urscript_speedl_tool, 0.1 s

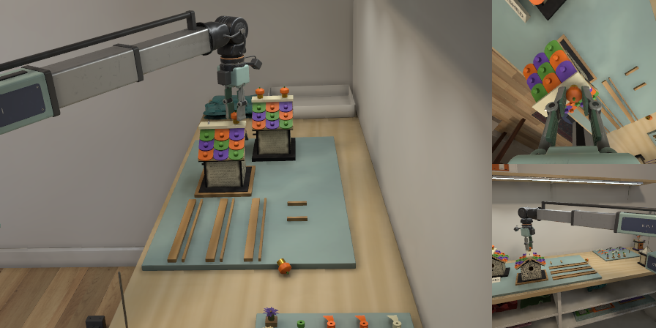R -55 511 1701, 0 100 0, 76 0 -65, 26. Base. Camera 730, -2 36 93, 100 5 0

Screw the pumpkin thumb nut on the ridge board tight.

speedl(in_tool([0.000, 0.000, 0.000, -0.01, 0.00, 2.06]), a=5)
rq_move(192)
set_base([0.000, 0.000, 0.00])
